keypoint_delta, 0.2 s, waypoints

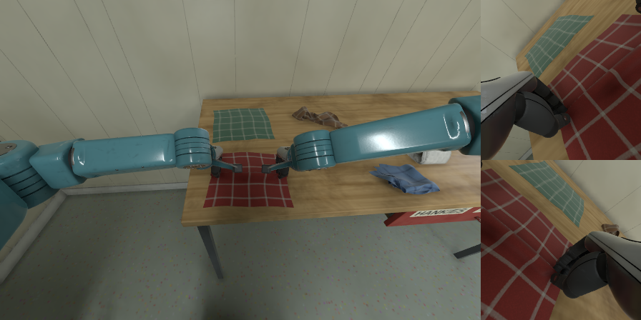R 126 413 348, 0 100 0, 3 0 100, 0, tips 17 44 121, 20 58 124, 4 58 124. L -72 414 351, 1 100 0, -3 0 -100, 0, tips 15 -45 121, 17 -59 124, 4 -57 123. Base. Head 0 45. Camera 1228, 0 71 71, 100 0 0

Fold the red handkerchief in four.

R500501500500501499500501499t503528485i500479490m501490496 L499502498501500500501500500t505473485i503523490m500508496 B500500500 E499501
